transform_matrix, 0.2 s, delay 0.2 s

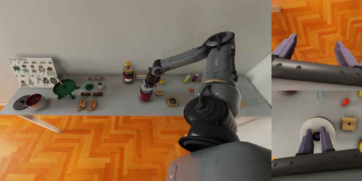R 308 -620 193, 26 -35 -90, -81 -59 0, 21. L 564 342 150, 11 -10 -99, 8 -99 10, 94. Base. Head -68 54. Camera 187 -68 875, 22 -55 -81, -93 -38 0
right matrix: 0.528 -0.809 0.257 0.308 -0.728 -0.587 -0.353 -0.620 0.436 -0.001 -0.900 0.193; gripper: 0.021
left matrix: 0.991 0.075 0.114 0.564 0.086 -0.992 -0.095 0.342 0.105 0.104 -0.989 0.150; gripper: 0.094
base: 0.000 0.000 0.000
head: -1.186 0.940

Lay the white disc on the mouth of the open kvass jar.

right matrix: 0.527 -0.810 0.258 0.309 -0.728 -0.587 -0.353 -0.620 0.437 -0.002 -0.899 0.184; gripper: 0.011
left matrix: 0.991 0.075 0.114 0.564 0.086 -0.992 -0.095 0.343 0.106 0.104 -0.989 0.150
